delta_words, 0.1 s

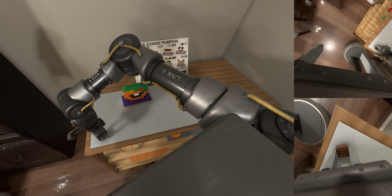R -238 579 228, 0 100 1, -79 0 61, 31. L -573 239 105, 0 100 0, 87 0 50, 110. Base. Head -30 50. Camera 614, 0 77 64, 100 0 0

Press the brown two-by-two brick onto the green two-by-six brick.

R right 20 up 30 away 33 cw 2 close 31 L right 0 B500500500
